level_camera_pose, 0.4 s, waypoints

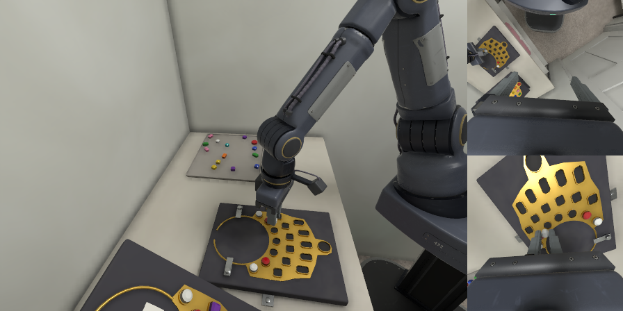R 77 451 384, 0 100 1, -53 1 -85, 15. L 361 52 107, 0 100 0, 64 0 -77, 110. Base. Camera 518, -3 57 82, 100 5 0
R519613346500600501447501415015 L590513277500600500564500423110 B500500500

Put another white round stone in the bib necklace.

R520614344500600500447500415000
